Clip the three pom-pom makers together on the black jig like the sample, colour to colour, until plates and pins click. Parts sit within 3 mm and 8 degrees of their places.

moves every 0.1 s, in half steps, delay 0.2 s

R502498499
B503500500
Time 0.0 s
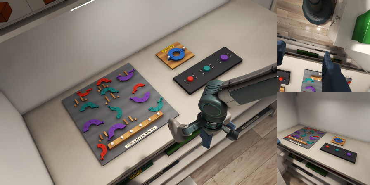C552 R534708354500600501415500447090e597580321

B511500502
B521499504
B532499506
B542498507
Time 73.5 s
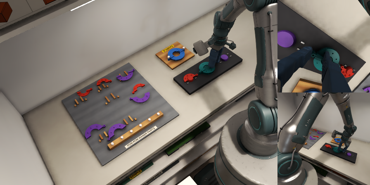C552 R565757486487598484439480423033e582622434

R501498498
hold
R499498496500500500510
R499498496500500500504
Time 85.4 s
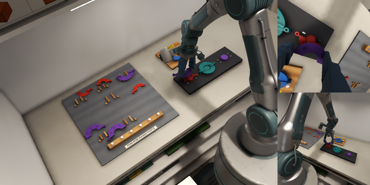C552 R527750469482597483432475431075e567617422

R624500553502492499500
R624500553502492499500
R622500552501492496500
R614500550501494496500
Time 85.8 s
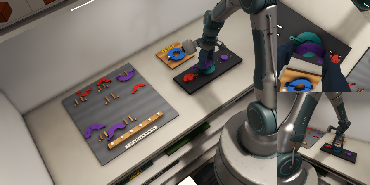C552 R553750480483597482436476427075e579618428

R602504544501494498500
R574512532
R544520519501496498500
R519522508
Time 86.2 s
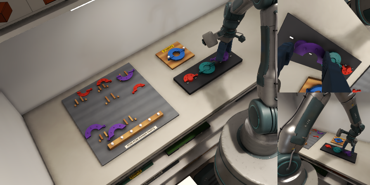C552 R577750491484597482440476424075e589621434

R506516502
R502508499
hold
hold
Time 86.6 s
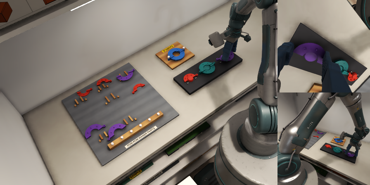C552 R583755493485597481441476423075e592624438

hold
hold
R499498498
R495498494
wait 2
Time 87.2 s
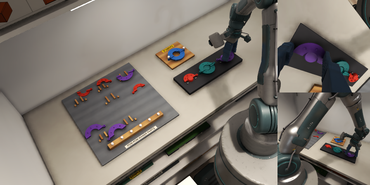C552 R583755493485597482441476423075e592625439

R501496498
hold
hold
R499500496
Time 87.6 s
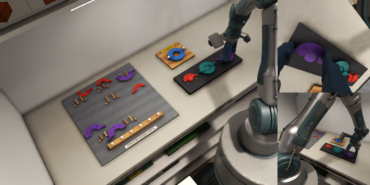C552 R583755493485597482441476423075e592624438

R500504492500502500500
R500508492
R499508496
R498504499
R498502499
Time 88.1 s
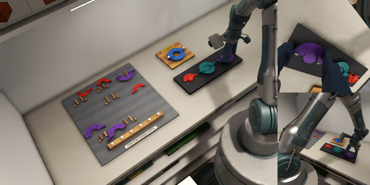C552 R583756492485597481440476423075e592625439

R499502498
R499504498
R501506498
R501506498
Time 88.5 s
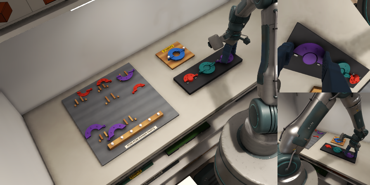C552 R582758493485597481440476423075e592625439

hold
R499502498
hold
hold
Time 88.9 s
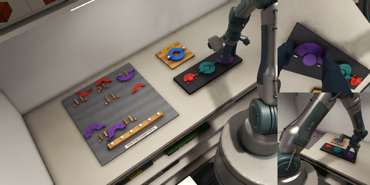C552 R582759493486597482440477423075e592626440

R499500498498500501510
R499500498498500501503
hold
R501490498
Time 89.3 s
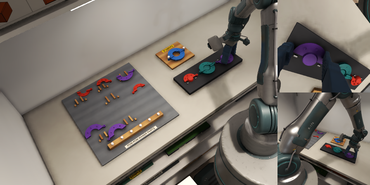C552 R582759493486597482440477424076e591626440

R501478496
R493466494
R484458489500502500500
R463466479500504500500
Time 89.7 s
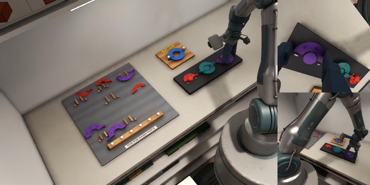C552 R582756493486597481440476424079e592625439

R439480467500508500500
R410492453500512500500
R389494445500514500500
R377496435500514500500
